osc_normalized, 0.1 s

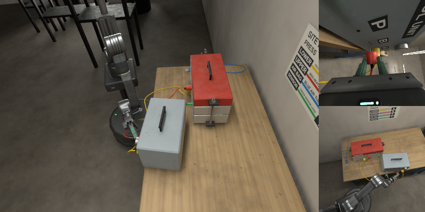R 738 70 912, 96 20 -22, 24 -10 97, 30. Base. Camera 1359 175 1800, -68 5 -73, 19 98 -10

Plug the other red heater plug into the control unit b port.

[0.007, 0.014, 0.000, 0.000, 0.000, 0.000, 1.00, 0.000, 0.000, 0.000]
